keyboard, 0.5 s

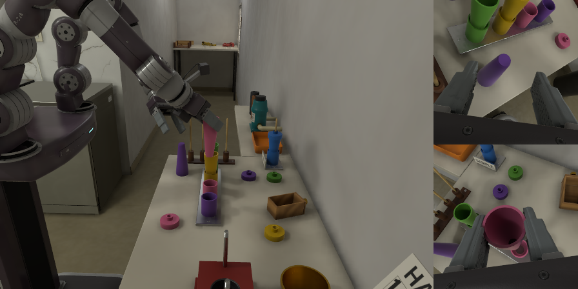R -8 276 802, 58 68 45, 62 0 -79, 43. L -140 366 992, 46 66 -59, -61 -25 -75, 66. Base. Camera 519, 1 39 92, 100 -2 0

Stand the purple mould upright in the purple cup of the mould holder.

R> d3 f63 s7 i1 q2 l2 x4 L> d2 f3 s1 i8 e8 l9
